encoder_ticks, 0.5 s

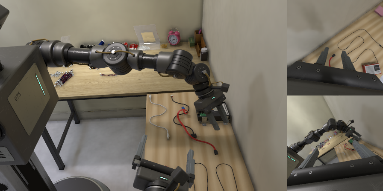R joints 64 52 -35 85 -58 44 -102, 596 -258 355, 17 98 -7, 93 -18 -31, 110. L joints 94 -12 -122 14 -42 37 -89, 802 2 170, 40 -41 -82, -76 -64 -5, 42. Torso joints 643. Camera 596 -648 829, -8 79 -61, 99 3 -10
2777,2641,1646,3014,1392,2553,883,110,3115,1909,659,2207,1566,2469,1037,42,643

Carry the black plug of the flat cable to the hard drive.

2776,2640,1646,3013,1391,2553,882,110,3113,1908,658,2207,1567,2468,1038,42,592
